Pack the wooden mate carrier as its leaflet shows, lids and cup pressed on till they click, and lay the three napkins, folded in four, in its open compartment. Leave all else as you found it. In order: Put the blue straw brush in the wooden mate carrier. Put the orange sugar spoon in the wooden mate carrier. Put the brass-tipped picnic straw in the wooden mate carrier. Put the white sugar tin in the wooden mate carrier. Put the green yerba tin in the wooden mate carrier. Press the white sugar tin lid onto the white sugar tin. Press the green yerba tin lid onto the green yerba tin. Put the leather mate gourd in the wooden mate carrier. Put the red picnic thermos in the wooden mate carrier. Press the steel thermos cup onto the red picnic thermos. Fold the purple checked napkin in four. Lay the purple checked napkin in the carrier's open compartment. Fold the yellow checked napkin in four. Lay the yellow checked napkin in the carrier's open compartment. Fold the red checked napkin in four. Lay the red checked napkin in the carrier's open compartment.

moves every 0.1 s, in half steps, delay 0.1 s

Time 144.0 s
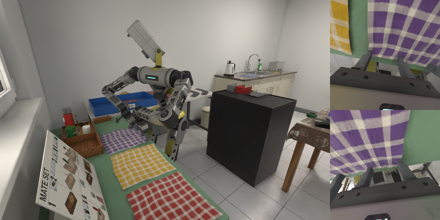C520 R443648535536590522448500585069e381582579 L465649498515599509448500586066e505585440

hold
hold
R500508500500500502494 L500506498500500498494
hold
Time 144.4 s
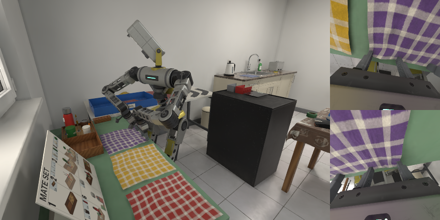C520 R443648535536591522448500585059e381583579 L465649498515599509448500586059e505585440

hold
hold
R500508502500502500496 L502506498500500500496
hold
R498508502500500500500
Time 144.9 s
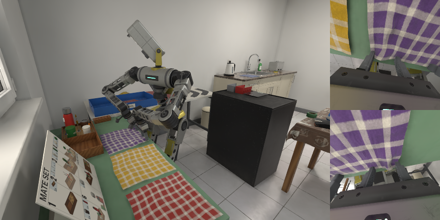C520 R443648534536591522448500585055e381583579 L465649498514599509448500586055e505585440

hold
R500508502500500500494 L502506498500498498494
hold
hold
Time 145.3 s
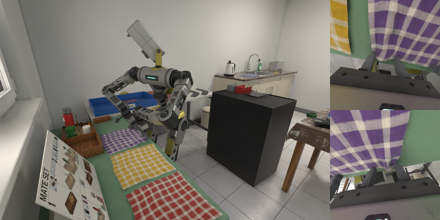C520 R443648535536591522448500585050e381583579 L465649498515598509448500585050e505586440

hold
R500508502500500500495 L501508496500500500496
hold
hold
hold
